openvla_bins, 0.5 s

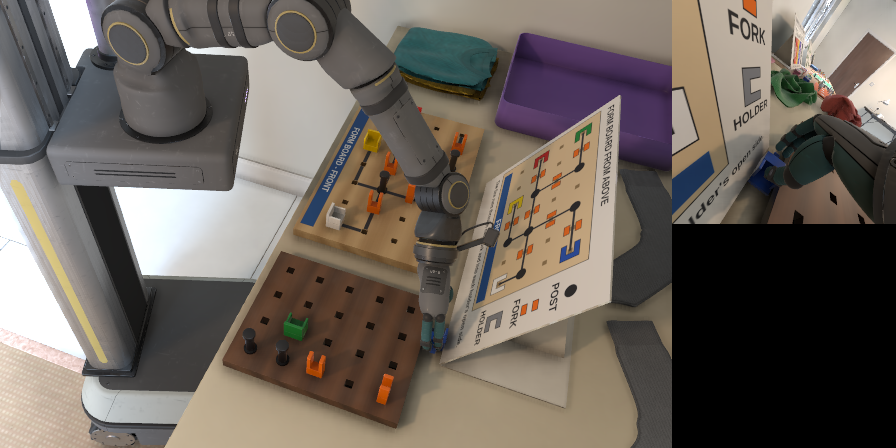R 155 168 897, 10 78 62, -31 62 -72, 25, tips 13 21 105, 18 58 105, 3 58 105. Base. Camera 1573, 6 -65 -76

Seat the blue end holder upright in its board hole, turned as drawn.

128 130 131 128 128 128 78 128 128 128 128 128 128 128 128 128 128 128 128
